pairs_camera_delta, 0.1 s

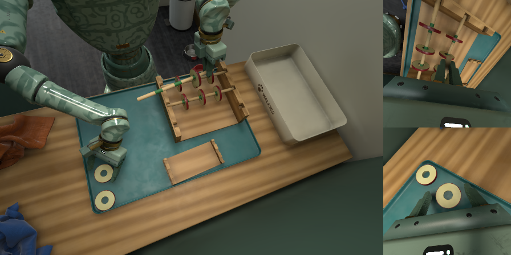R -311 156 649, -38 83 41, -90 -44 4, 80. L 56 -198 656, 1 54 84, 50 72 -47, 10. Base. Camera 1527, 12 -34 -93

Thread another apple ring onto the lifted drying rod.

R: position x=+0 y=+3 z=+8 rotation rx=+0.0 ry=+0.0 rz=-0.1 | L: position x=+0 y=+0 z=+0 rotation rx=+0.0 ry=-0.1 rz=+0.0 grip=-10 | base forward=+0 left=+0 turn_left=+0.0
